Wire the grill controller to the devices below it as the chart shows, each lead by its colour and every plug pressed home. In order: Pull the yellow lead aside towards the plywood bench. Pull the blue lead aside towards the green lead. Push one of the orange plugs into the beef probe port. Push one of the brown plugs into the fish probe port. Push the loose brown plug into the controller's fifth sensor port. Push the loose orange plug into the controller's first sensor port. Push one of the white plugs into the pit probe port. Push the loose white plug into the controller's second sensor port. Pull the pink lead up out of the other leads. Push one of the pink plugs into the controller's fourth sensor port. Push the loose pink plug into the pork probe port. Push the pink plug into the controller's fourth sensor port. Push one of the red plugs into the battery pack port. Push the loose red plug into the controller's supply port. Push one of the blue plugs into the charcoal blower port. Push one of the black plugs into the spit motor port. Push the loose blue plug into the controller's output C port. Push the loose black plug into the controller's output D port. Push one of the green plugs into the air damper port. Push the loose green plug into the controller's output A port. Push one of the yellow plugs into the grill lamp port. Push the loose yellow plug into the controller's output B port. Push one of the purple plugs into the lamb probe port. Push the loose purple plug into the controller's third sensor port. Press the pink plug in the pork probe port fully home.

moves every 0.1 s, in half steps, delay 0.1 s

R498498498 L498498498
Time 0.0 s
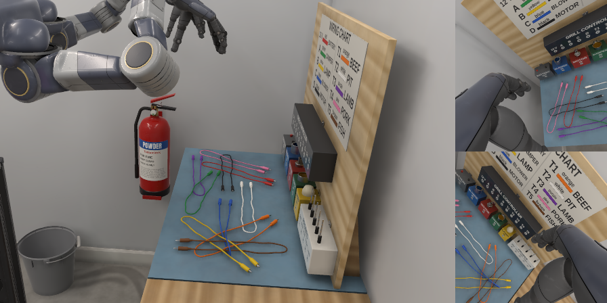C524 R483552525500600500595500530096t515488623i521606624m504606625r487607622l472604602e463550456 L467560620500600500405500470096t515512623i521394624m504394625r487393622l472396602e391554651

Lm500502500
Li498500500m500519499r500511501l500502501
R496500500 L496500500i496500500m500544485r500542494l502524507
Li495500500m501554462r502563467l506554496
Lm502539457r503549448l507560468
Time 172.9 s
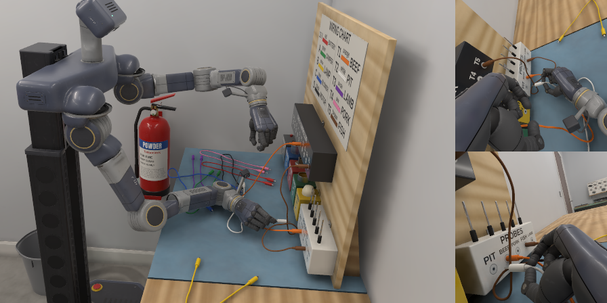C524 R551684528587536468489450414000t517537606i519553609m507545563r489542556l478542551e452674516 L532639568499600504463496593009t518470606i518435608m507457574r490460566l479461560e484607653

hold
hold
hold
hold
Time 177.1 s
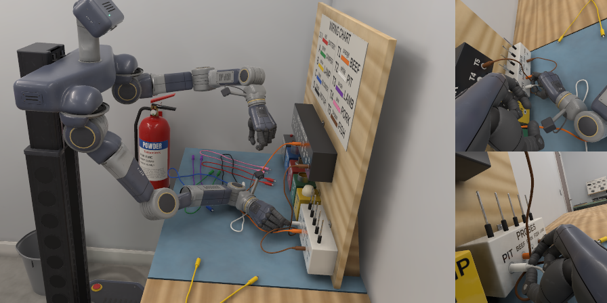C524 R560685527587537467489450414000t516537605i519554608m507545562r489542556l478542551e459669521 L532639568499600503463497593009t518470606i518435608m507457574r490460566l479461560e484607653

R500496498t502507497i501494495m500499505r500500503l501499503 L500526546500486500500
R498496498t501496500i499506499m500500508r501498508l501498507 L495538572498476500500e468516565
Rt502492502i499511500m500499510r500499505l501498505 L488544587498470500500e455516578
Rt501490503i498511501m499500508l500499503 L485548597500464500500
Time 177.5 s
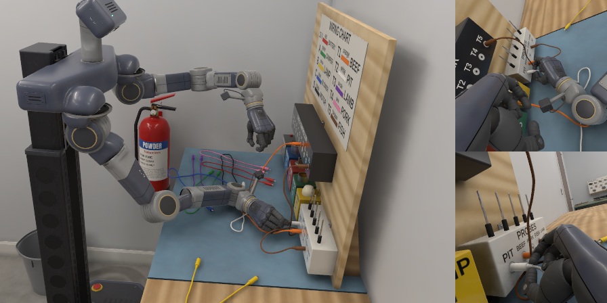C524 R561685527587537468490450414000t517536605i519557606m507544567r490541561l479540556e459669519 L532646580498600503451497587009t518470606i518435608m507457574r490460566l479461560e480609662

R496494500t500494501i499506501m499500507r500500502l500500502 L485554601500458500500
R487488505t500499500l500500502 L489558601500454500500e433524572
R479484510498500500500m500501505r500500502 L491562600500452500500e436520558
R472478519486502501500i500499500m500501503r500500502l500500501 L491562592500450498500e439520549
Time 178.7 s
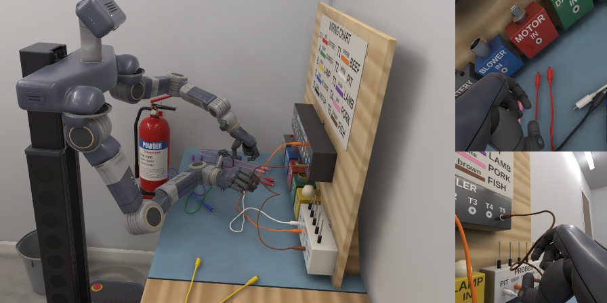C524 R532661548590533471508423437011t518529607i518565608m506544574r490540566l478539559e448676513 L528679625500600499400500506009t518470606i518435608m507457574r490460566l479461560e452624689

R415438510516466503500e424530475
R430448501516472501500e423526483
R446460497514480499500e432518492
R470478495508488499500e460510498
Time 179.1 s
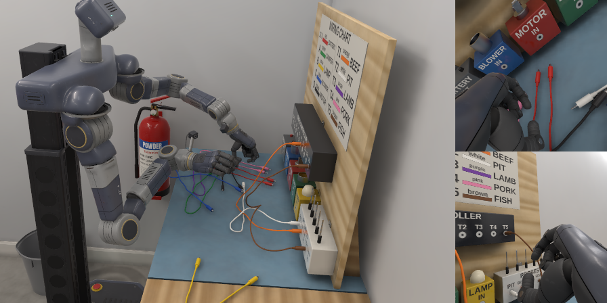C524 R515649551593537496525430433011t518528607i518565608m506544574r490540566l478539559e432683507 L527680625500600499400500504009t518470606i518435608m507457574r490460566l479461560e452625689

hold
hold
hold
hold
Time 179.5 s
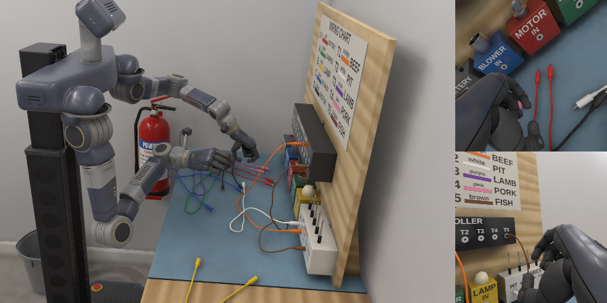C524 R513648551593537500527432432011t518528607i518565608m506544574r490540566l478539559e427684507 L528681625499600500400499504009t518470606i518435608m507457574r490460566l479461560e452625689

hold
L496498498
hold
hold
L497502484500498500500
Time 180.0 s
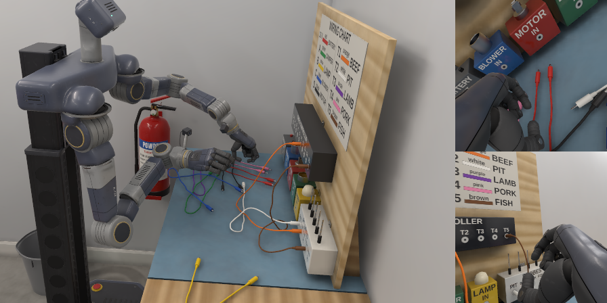C524 R513648551593537500527432432011t518528607i518565608m506544574r490540566l478539559e427684507 L527680625500600500400500504009t518470606i518435608m507457574r490460566l479461560e452625689

L497508468
L498514454500498498500
L499520448e539512467
L499530446500496500500
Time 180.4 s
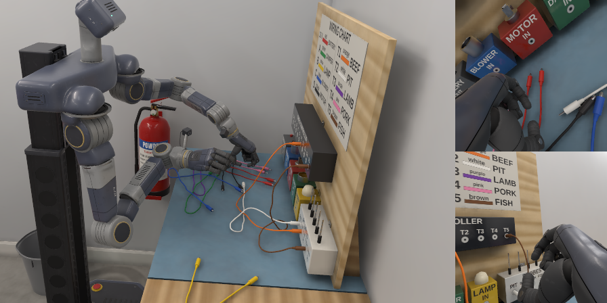C524 R513648551593537500527432432011t518528607i518565608m506544574r490540566l478539559e427684507 L527683618500600499400500502009t518470606i518435608m507457574r490460566l479461560e456628686

L499538448
L497544464502498498500
L498542480
L499534492
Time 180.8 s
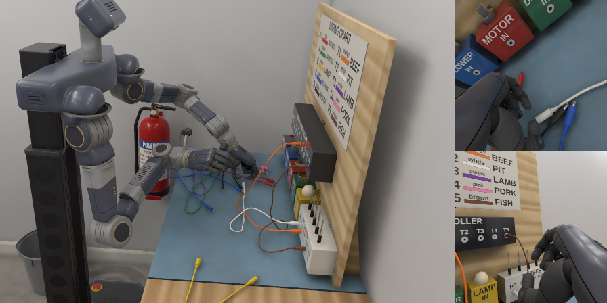C524 R513648551593537500527432432011t518528607i518565608m506544574r490540566l478539559e426684507 L527693608500600501400500500009t518470606i518435608m507457574r490460566l479461560e463634678

L498526498e500510496
L498518500
L498512498
hold
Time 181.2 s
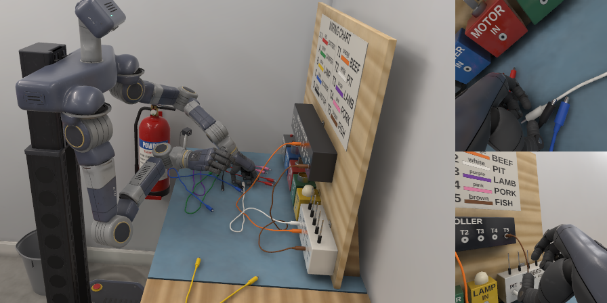C524 R513648551593537500527432432011t518528607i518565608m506544574r490540566l478539559e427684507 L528697608501600500400501500008t517469605i518435608m507457574r490460566l479461560e463636677

Lt501502503
Lt501497502i501505500
Li500505500
Lt501497502i500505500
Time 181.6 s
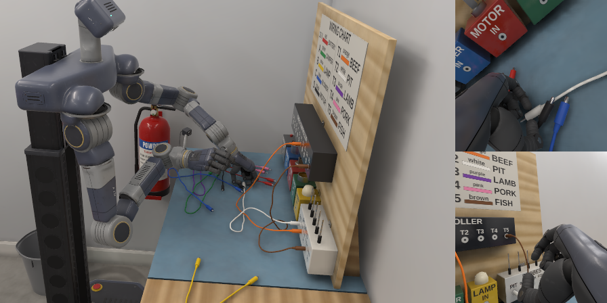C524 R513648551593537500527432432011t518528607i518565608m506544574r490540566l478539559e427684507 L528697608501600500400501500005t516468604i518438608m507457574r490460566l479461560e463636677

Li500505500
Lt501499502i501505500
Lt501503501i500501499
Lt501495497i501507496m500500499r500500499l500500499
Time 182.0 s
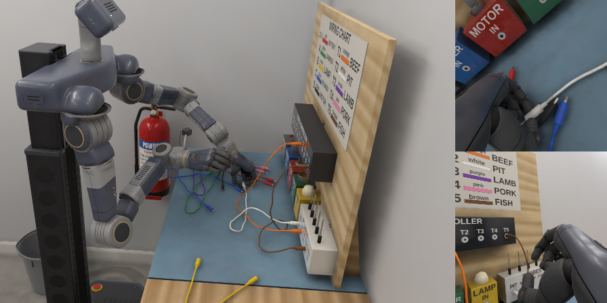C524 R513648551593537500527432432011t518528607i518565608m506544574r490540566l478539559e427684507 L528697608501600500400501500002t517466606i519443608m507457574r490460566l479461560e463636677

Lt502488494i502512493m500500497r500500497l501500497
Lt503484493i503515491
Lm500500497r500500497l501499497
Lt503485492i503515491m500500497r500500497l501500497
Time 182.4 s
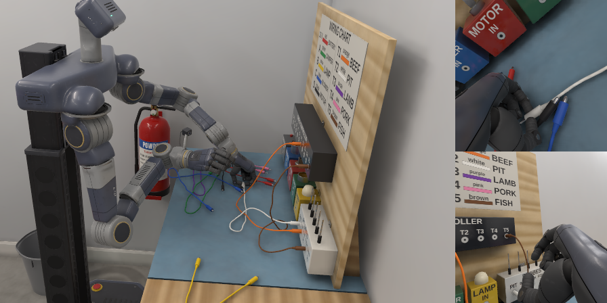C524 R513648551593537500527432432011t518528607i518565608m506544574r490540566l478539559e427684507 L528698608501600500400501500000t517465605i519444607m507457571r490460563l479461557e463636677

Lt503484492m500500497l500500498
Lm500500497r500500497l500500498
hold
Li503516490m500500497r500499497l500499498
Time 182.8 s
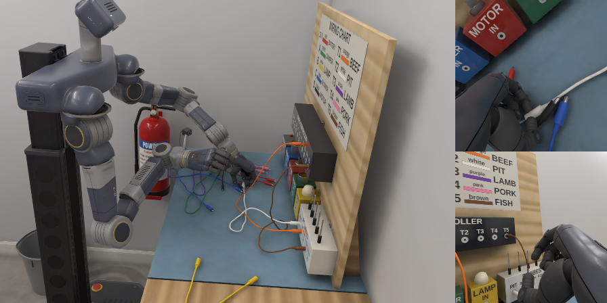C524 R513648551593537500527432432011t518528607i518565608m506544574r490540566l478539559e427684507 L528698608501600500400501500000t517464605i519444607m507457567r490460559l479461554e463636677

L498494498
L498482498m500500497l500499498
L498468496500502500500t502485492i503515491m500499498r499499498
L499458490500506500500t502490495i502511494m500499498l500499499
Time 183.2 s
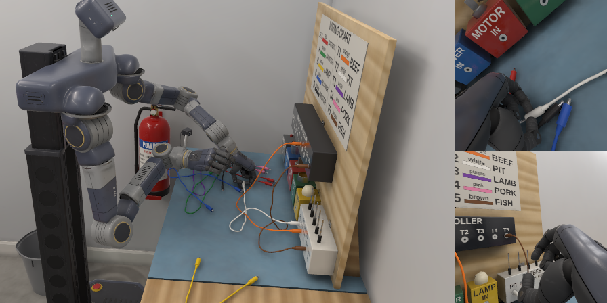C524 R513648551593537500527432432011t518528607i518565608m506544574r490540566l478539559e427684507 L528695608500600500400500501000t517464605i519444608m507457564r490459557l479460552e463636677

L501452486500512500500t501493497i501508496m500499499r500499499l500499499e512468501
L502448478500522502500m500499499r500498499e512460505
L503446470500530502500e514462499
L506444460500534502500i502508495e516464496
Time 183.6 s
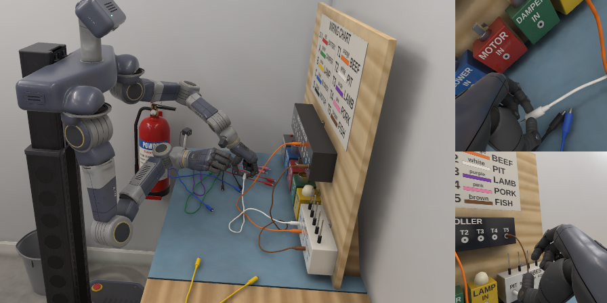C524 R513648551593537500527432432011t518528607i518565608m506544574r490540566l478539559e427684507 L528685604500600500401500513000t516465606i518444608m507455562r490457556l478458551e465629678

L506444452500536500500e521466488
L507446446500536500500e526468480
L507452442500536502500e528472475
L508454436500536502500e531474469
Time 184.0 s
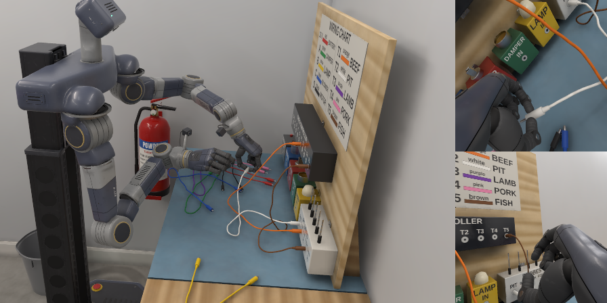C524 R513648551593537500527432432011t518528607i518565608m506544574r490540566l478539559e427684507 L530673594499600501408499539000t516465606i520444608m507455562r490457555l478458551e470622675

L506458434500536500500
L506462432500536500500
L506466432500534502500
L504470432500534502500
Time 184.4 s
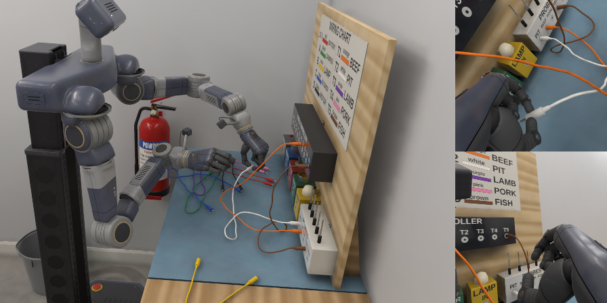C524 R513648551593537500527432432011t518528607i518565608m506544574r490540566l478539559e427684507 L532665579498600501422498563000t516465606i520444608m507455562r490457555l478458551e477617667

L502474434500536500500e529494448
L502476436500536500500t502491496i501509495e527494446
L501480442500534500500t502492496i501508495e523496450
L499486450500532500500
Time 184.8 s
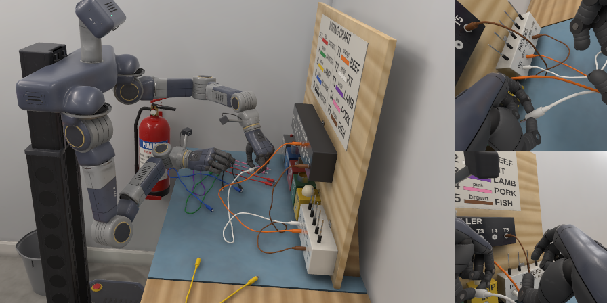C524 R513648551593537500527432432011t518528607i518565608m506544574r490540566l478539559e427684507 L533659565498600503442496581000t516465606i519444608m507455562r490457555l478458551e483616655

L496488457500530500500
L495492465500526500500t502492497
L494494473500518498500
L492496475500510498500
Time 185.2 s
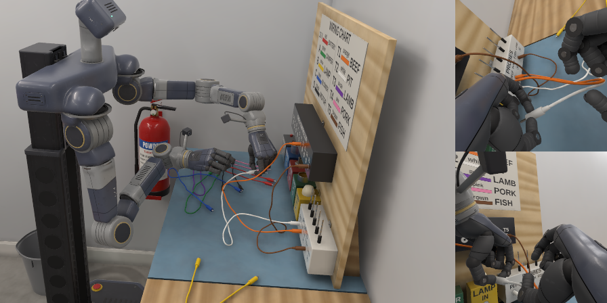C524 R513648551593537500527432432011t518528607i518565608m506544574r490540566l478539559e427684507 L532657556498600503460496592000t517465606i520444608m507455562r490457555l478458551e487616646

L494498481500504500500
L495498491500502500500
hold
hold
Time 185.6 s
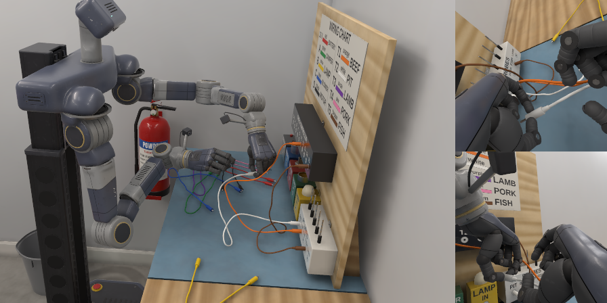C524 R513648551593537500527432432011t518528607i518565608m506544574r490540566l478539559e427684507 L532657553498600504464496593000t517465606i520444608m507455562r490457555l478458551e488616643

hold
hold
hold
L500500500
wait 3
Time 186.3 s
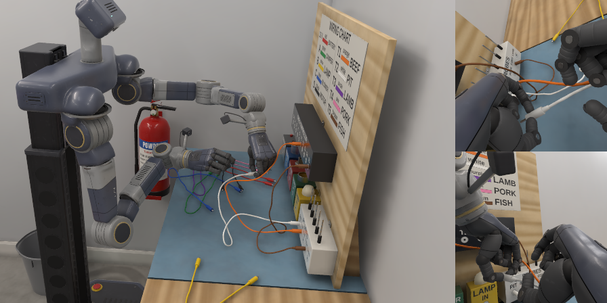C524 R513648551593537500527432432011t518528607i518565608m506544574r490540566l478539559e427684507 L532657553499600504464496593000t517465606i520444608m507455562r490457555l478458551e488616643

R506506501502500496500
R516516499507500493500
R526524496509498489500
R535526495511498487500
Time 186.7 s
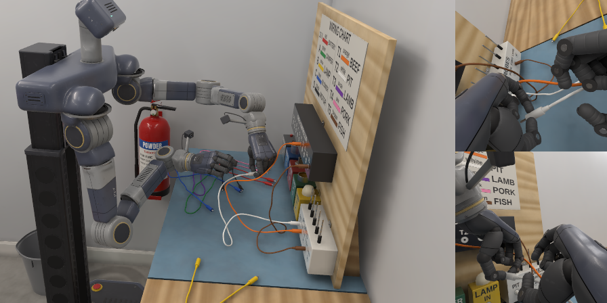C524 R516650551594533501524433430011t518528607i518565608m506544574r490540566l478539559e427684507 L532657553499600504463496593000t517465606i520444608m507455562r490457555l478458551e488616643

R537524495511498489500
R534520497507498493500e525490490
R526516496502500496500
R516512496
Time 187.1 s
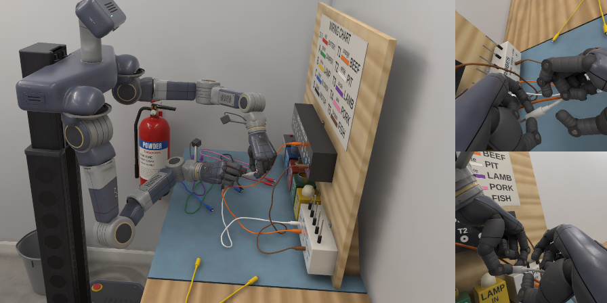C524 R525656550597526504520436426011t518528607i518565608m506544574r490540566l478539559e430683505 L532657553499600504463496593000t517465606i520444608m507455562r490457555l478458551e488616643

R506506497
hold
R498498500
Rt500504500i500496500
Rt500505500i501495500
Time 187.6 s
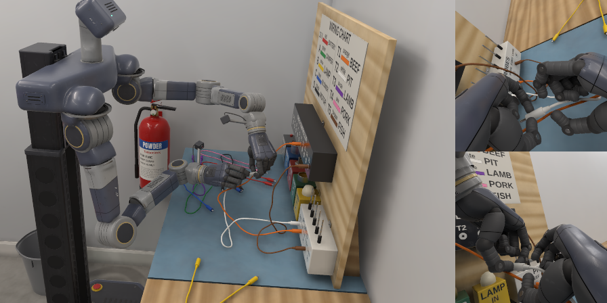C524 R526656550597526504520436426011t518528607i518565608m506544574r490540566l478539559e430683505 L532657553499600504463496593000t517465606i520444608m507455562r490457555l478458551e488616643

Ri501495500
Ri501495500
Rt500501500i500495500
Rt500502500i500495500
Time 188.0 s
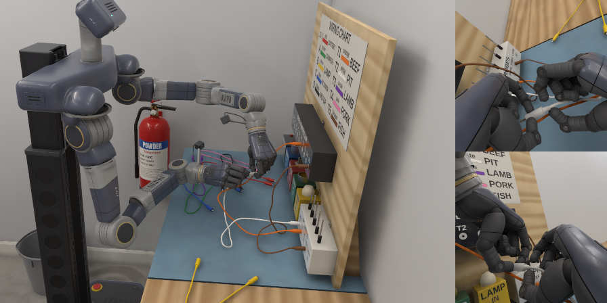C524 R526656550596526504520436426003t518533607i519559608m506544574r490540566l478539559e430683505 L532657553499600504463496593000t517465606i520444608m507455562r490457555l478458551e488616643

Rt500503500i500495500
Rt500503500i501495500
Rt500501499i501495499
Rt500498499i500497499
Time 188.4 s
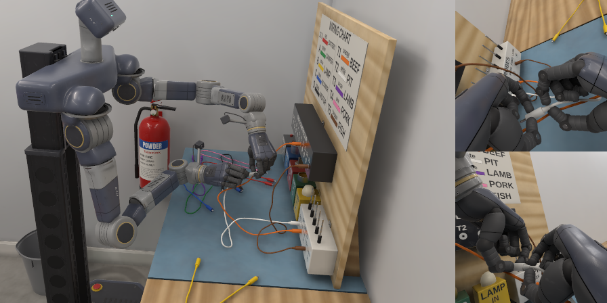C524 R526656550596526504520436426000t518536607i519554609m506544574r490540566l478539559e430683505 L532657553499600504463496593000t517465606i520444608m507455562r490457555l478458551e488616643

Rt501505497i501494496m500500499r500500499l501500499
Rt501513494i502489493m500500497r500500497l501500498
Rt502518490i503485489m500500497l501500497 Lt501494497i500506496
Rm500500497r500500497 Lt500498499i500502499
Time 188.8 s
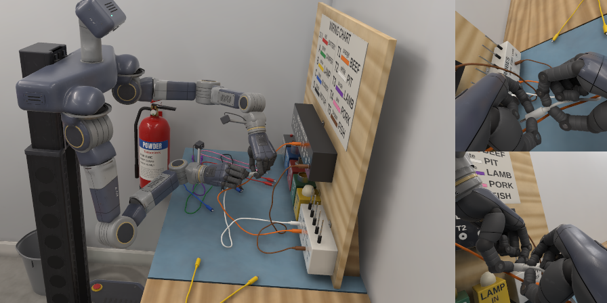C524 R526656550596526504520436426000t518536606i519552608m506544572r490540564l479539558e430683505 L532657553499600504463496593000t517465606i520444608m507455562r490457555l478458551e488616643

Rt502518490i503483488m500500497r500500497l501500498 Lt500501500i500499500
Rm500500497r500500497l500500498 Lt500502500i500498500
Rt502518489m500500497r500500497l500500498 Lt500504501i500497499
Ri504482487m500500497r500501497l500500498 Lt500505501i500496499
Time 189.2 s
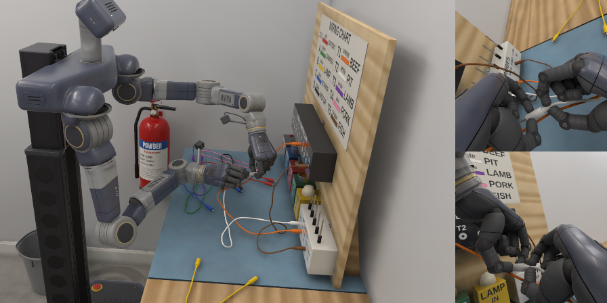C524 R526656550596526504520436426000t518537607i519552609m506544570r490540561l479540555e430683505 L532657553499600504463496593003t516466606i519443609m507455562r490457555l478458551e487616643

Lt501506501i500493500m500501505r500502504l500501504
Rm500500497r500501498l500501498 Lt501501499i499495500m500502507l500501503
Lm500501508r500502507l501502505
Lm499500506r500500504l500500503
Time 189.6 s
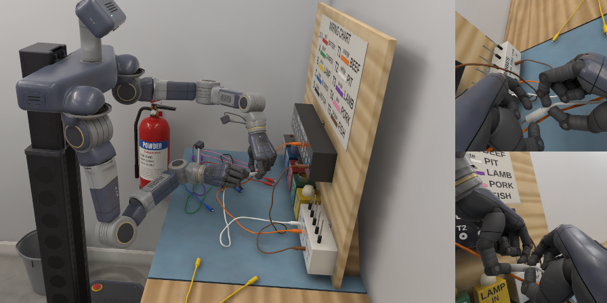C524 R526656550596526504520436426000t518537607i519552609m506544567r490541558l479540553e430683505 L532657553499600504463496593011t517472607i519436608m507456567r490458559l478459553e488616643

Rm500500497r500501499l500501499 L498496502m499500504r500500504l500500503
L498480502m500500503l500500503
R498498502 L498460504r500500502l500500502
R501488506500502500500m500501499r499501499 L499442510r500500502l501500501e502468502
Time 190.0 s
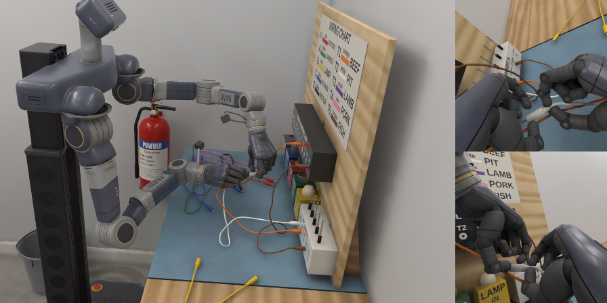C524 R526656550596526504520436426000t518537607i519552609m506544564r490541557l478541551e430683505 L532655553499600504463496593010t517471606i518435608m506457573r490459564l478460557e488616643

R507476515500506500500e520496502 L498430518l501500501e499460506
R514462525498510500500e572476521 L499420528r500501501e497460510
R521450536498516500500e604462530 L499416536l500501501e495462514
R536438542498522500500t502519488i504482486r500501500e615448555 L500416544e493462515
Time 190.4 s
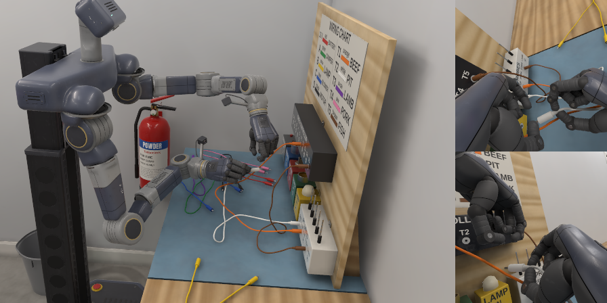C524 R528652553597526500517435426000t518537607i519552609m506545563r490542556l478541551e438680507 L532641557499600504463496593010t517471606i518435608m506457574r490459566l479460559e487608645

R550436545496528500500 L500418548e490464517
R561444538496532500500i505482485 L498426546e491468515
R568460526496534500500e560442592 L496434542e491468511
R567478514496528500500 L497446534e491474509
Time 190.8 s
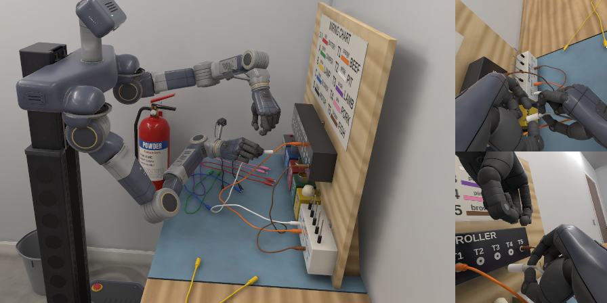C524 R539639561595525480501434425000t517537607i519552609m506545563r490543556l478541551e461667522 L533623567499600503463496593010t517471606i518435608m506457574r490460566l478461560e485600649

R560490508498520500500 L498460526e496484504
R548494498 L497478512e498490500
R534498497500502500500
R518500496
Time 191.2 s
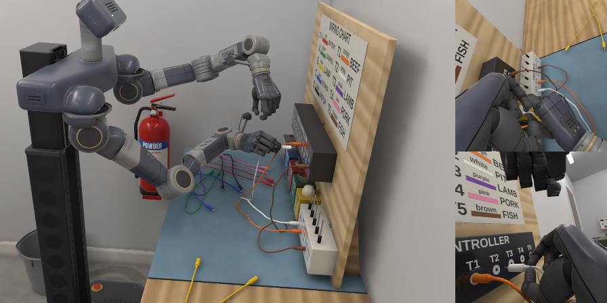C524 R552636562590524464489432427000t517537607i519552609m506545563r490543556l478541551e469657535 L533615573499600503463496593010t517471606i518435608m506457574r490460566l478461560e483595651

hold
hold
hold
hold
hold
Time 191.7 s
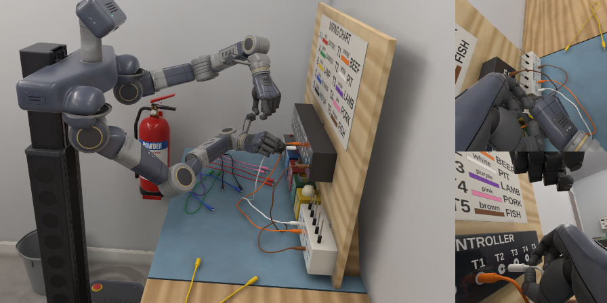C524 R555636562590525464489432427000t517537607i519552609m506545563r490543556l478541551e469656536 L533615573499600504463496593010t517471606i518435608m506457574r490460566l478461560e483595651

L498500496
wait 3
R500500498
R504500496
R507500495
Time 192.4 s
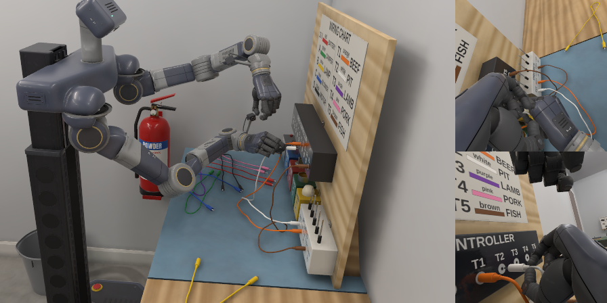C524 R555636562590525464489432427000t517537607i519552609m506545563r490543556l478541551e469656536 L533615573498600504463496593010t517471606i518435608m507457574r490460566l478461560e483595651

R509500495
R507498495
R504498496
R502498496
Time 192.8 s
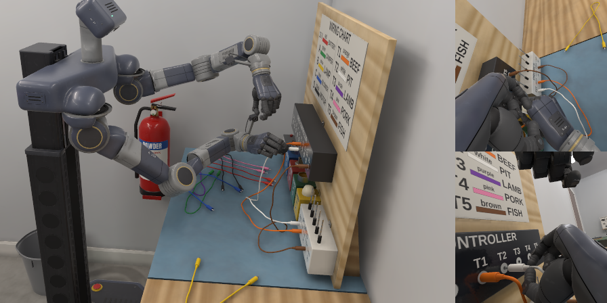C524 R557636561590525464489432427000t517537607i519552609m506545563r490543556l478541551e470655536 L533615573498600504463496593010t517471606i518435608m506457574r490460566l478461560e483595651

R502496496
R505496494
R507498495
R508498497
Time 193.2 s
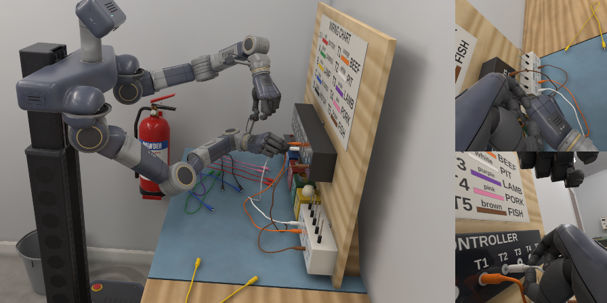C524 R558636561590525464489432427000t517537607i519552609m506545563r490543556l478541551e470655536 L533615573499600503463496593010t517471606i518435608m506457574r490460566l478461560e483595651

R508498497
R508500497
hold
hold
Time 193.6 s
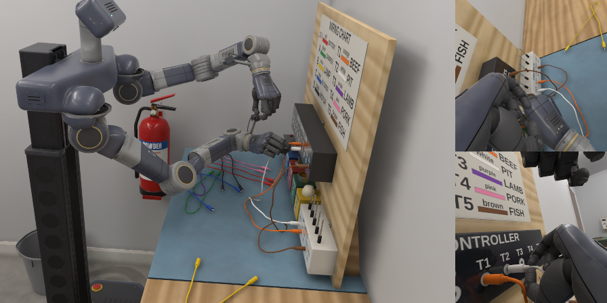C524 R559636561590525464490432427000t517537606i519552609m506545563r490543556l478541551e470654537 L533615573499600503463496593010t517471606i518435608m506457574r490460566l478461560e483595650

hold
R508500497
R514500497
R518500496
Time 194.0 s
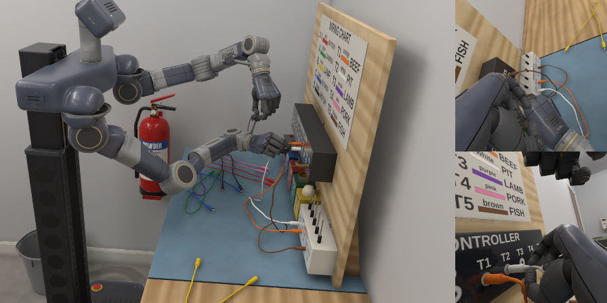C524 R559636561590524464489432427000t517537606i519552609m506545563r490543556l478541551e470654537 L532615573499600504463496593010t517471606i518435608m506457574r490460566l478461560e483595650

R522500496
R526502496
R524502496
hold
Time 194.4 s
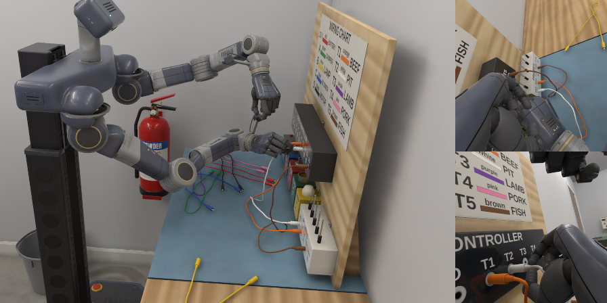C524 R561636561590524464489432427000t515537605i519553608m506545562r490543556l478541551e471653539 L532614572499600504463496593010t517471606i518435608m506457574r490460566l478461560e483595650

hold
hold
R511500495t504516491i504483488m500499501 L493496489488508499500
R501500494t503507497i501493494m500500502r500498503l500500502 L482488480474516494500
